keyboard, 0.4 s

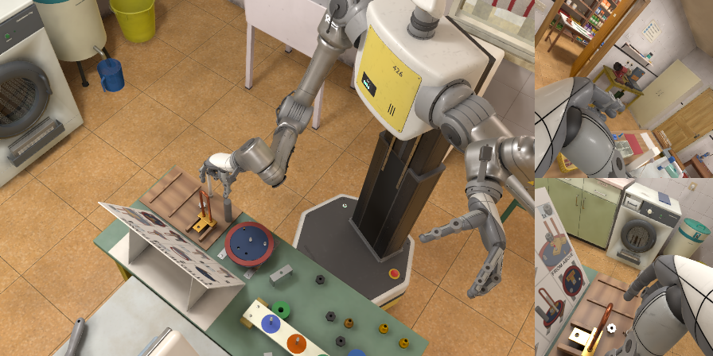R -126 1328 848, -16 97 -20, -76 1 65, 47, tips 11 7 134, 16 95 135, 7 47 80, -11 44 71. L 348 848 390, -81 22 -55, -57 -5 82, 104, tips 9 10 133, 25 -112 135, 6 -113 135, -11 -113 131. Base. Camera 2363, 2 83 55, 100 -3 0

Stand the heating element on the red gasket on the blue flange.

R> a28 f10 w2 e1 L> a2 r1 w2
